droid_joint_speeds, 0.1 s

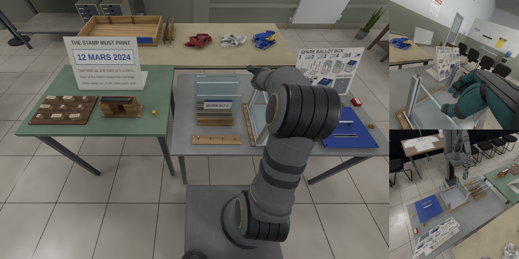R joints 5 21 -6 104 -70 28 124, 578 -168 317, 43 -2 -90, 31 -93 17, 24, tips 13 21 105, 18 58 106, 3 57 106. Torso joints 579. Base. Head 0 56. Camera 11 158 819, 56 0 -83, 0 -100 0

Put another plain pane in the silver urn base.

[-0.17, -0.02, 0.12, -0.01, -0.09, 0.16, -0.48, 0.70, 0.000, 0.000, 0.000, 0.000, 0.000, 0.000, 0.000, 0.000, 0.000, 0.000, 0.000, 0.000, 0.00, 0.00, 0.00]
